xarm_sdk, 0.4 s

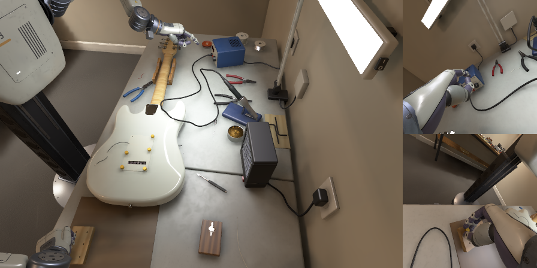R 408 -408 35, 1 0 -100, -87 50 0, 3, tips 15 37 124, 25 54 125, 6 55 125, -10 40 59, -21 40 54. L 429 464 138, 32 20 -93, -79 -48 -37, 0, tips 33 -78 94, 29 -110 121, 5 -40 64, -10 -37 59, -22 -37 54. Base. Camera 791 -405 716, -19 58 -79, 95 31 0
right.set_servo_cartesian([408.1, -408.3, 35.1, -179.8, 0.4, -120.1])
right.set_gripper_position(26)
right.move_thumb(14.9, 36.8, 124.5)
right.move_index(24.6, 54.1, 125.4)
right.move_middle(6.4, 55.5, 125.3)
right.move_ring(-9.7, 39.8, 59.4)
right.move_little(-21.1, 39.6, 54.1)
left.set_servo_cartesian([429.5, 464.4, 137.9, -158.0, 0.0, -58.5])
left.set_gripper_position(0)
left.move_thumb(33.0, -78.1, 94.5)
left.move_index(29.2, -110.4, 121.0)
left.move_middle(5.3, -40.4, 64.0)
left.move_ring(-10.0, -37.3, 59.0)
left.move_little(-21.9, -37.2, 54.0)
base.move(0.0, 0.0, 0.0)

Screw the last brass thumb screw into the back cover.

right.set_servo_cartesian([407.7, -407.3, 61.0, -179.8, 0.4, -118.1])
right.set_gripper_position(0)
right.move_thumb(15.9, 46.9, 121.2)
right.move_index(23.3, 49.9, 123.9)
right.move_middle(6.1, 51.2, 123.4)
right.move_ring(-9.7, 41.3, 56.8)
right.move_little(-21.1, 40.6, 52.0)
left.move_thumb(33.2, -78.3, 94.8)
left.move_index(29.1, -110.7, 120.7)
left.move_middle(5.3, -40.4, 63.9)
left.move_ring(-10.1, -37.4, 58.8)
left.move_little(-21.7, -37.0, 54.4)
base.move(0.0, -0.1, 0.0)
